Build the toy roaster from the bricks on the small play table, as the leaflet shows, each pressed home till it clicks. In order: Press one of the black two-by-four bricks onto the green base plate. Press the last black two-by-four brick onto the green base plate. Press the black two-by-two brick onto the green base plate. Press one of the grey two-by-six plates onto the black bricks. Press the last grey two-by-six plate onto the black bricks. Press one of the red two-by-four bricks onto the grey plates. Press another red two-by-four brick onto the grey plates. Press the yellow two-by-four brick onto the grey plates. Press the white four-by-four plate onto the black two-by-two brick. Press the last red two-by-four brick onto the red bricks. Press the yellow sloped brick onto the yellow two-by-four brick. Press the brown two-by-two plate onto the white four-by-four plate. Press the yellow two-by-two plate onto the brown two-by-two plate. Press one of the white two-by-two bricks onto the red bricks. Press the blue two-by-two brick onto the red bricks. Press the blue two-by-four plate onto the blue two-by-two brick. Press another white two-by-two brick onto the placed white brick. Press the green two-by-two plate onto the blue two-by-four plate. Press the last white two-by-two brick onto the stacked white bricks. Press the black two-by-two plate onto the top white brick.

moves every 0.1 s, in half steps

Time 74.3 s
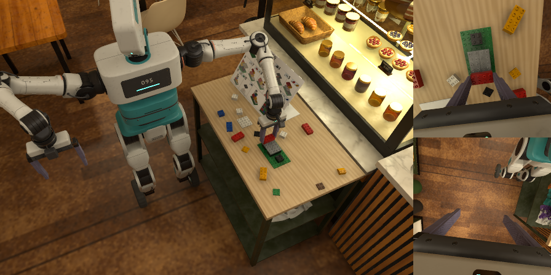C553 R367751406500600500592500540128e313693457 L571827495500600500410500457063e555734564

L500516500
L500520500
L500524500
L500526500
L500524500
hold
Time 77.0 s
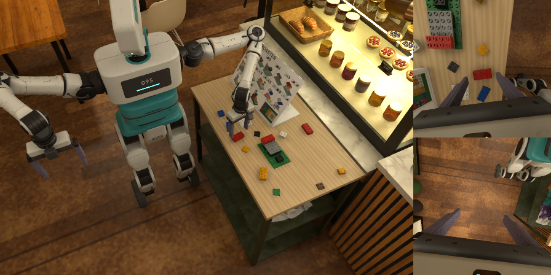C553 R367751406500600500592500540128e313693457 L534826505501600499417500444084e551731573

hold
hold
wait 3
L502500498
hold
L500500500
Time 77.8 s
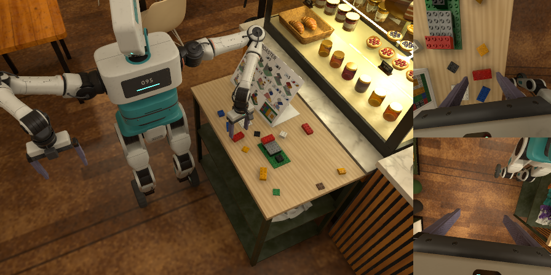C553 R367751406500600500592500540128e313693457 L535826505500600499417500444084e552731573

hold
L500504500
L500518500
L498532502502500500500
L500536502
L500532500
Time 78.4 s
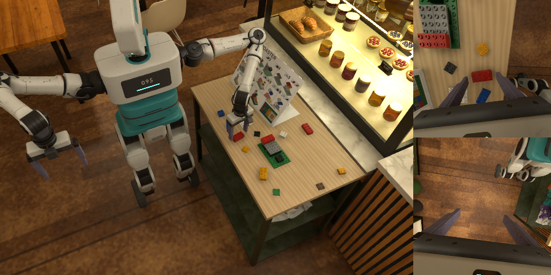C553 R367751406500600500592500540128e313693457 L534831505500600500417500444084e553733570

L500522500
L500514500
L500506500
L500502500
hold
L500500500500500500460
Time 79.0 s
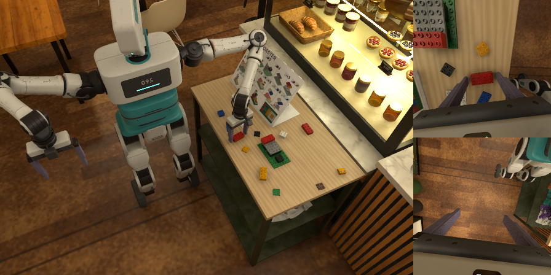C553 R367751406500600500592500540128e313693457 L534836505500600500417500444084e553734569

L500500500500500500460
L500500500500500500460
L500500500500500500460
L500500500500500500460
L500500500500500500490
L500496500500500500490
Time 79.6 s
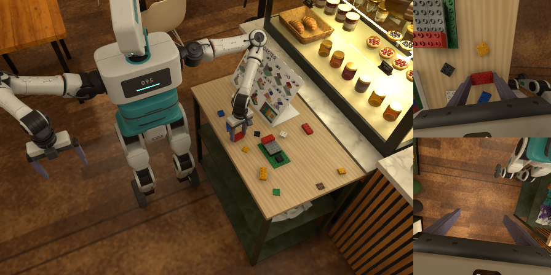C553 R367751406500600500592500540128e313693457 L534836505500600500417500444063e553734569

L500474500500500500490
L504450498
L529440487500504500500
L559442476500508500500
L576452467500508500500
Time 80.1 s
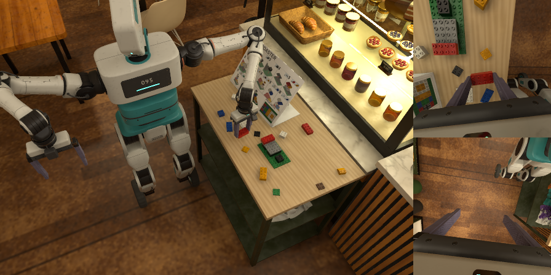C553 R367751406500600500592500540128e313693457 L541823502500600500416500447063e552731573

L584462464500508500500
L588474461500510500500
L591486459500510498500
L586498460500508498500
L578506466500508498500
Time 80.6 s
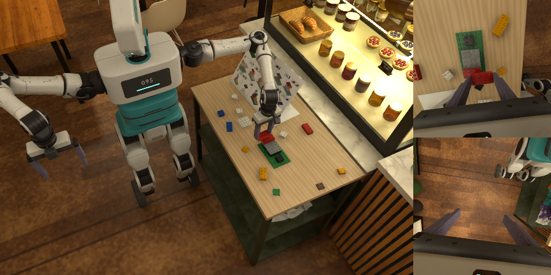C553 R367751406500600500592500540128e313693457 L565817492499600500411499454063e555733564

L559514474e510504465
L538516482498504498500e509498475
L519510490
hold
hold
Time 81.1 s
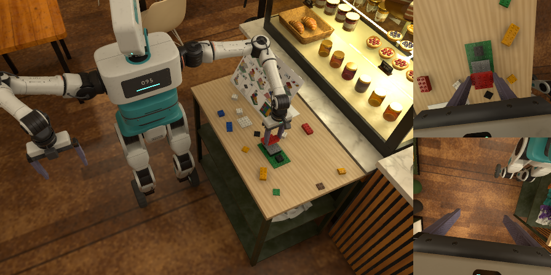C553 R367751406500600500592500540128e313693457 L574820487500600500410500457063e556734558

hold
hold
hold
L500506500
L500512498
L500520498
